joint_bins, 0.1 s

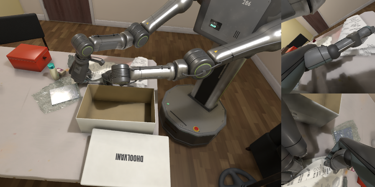R joints 57 14 50 2 -99 -19, 778 -330 750, -45 -42 -79, 81 17 -56, 0, tips 17 48 149, 21 62 150, 8 54 74, -12 51 66, -26 50 60. L joints 68 -14 28 43 -79 -80, 689 -197 731, 2 -7 -100, 26 96 -7, 83, tips 146 -24 50, 25 -125 148, 4 -126 149, -15 -125 145, -32 -83 130. Torso joints 609. Camera 997 336 1367, -46 -49 -74, -78 62 7

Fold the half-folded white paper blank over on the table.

127 131 127 136 130 132 0 128 128 128 128 128 128 128 128 128 128 128 128 128 128 128 128 128 128 128 128 128 184 128 128 128 128 128 128 128 128 128 128 128 128 128 128 128 128
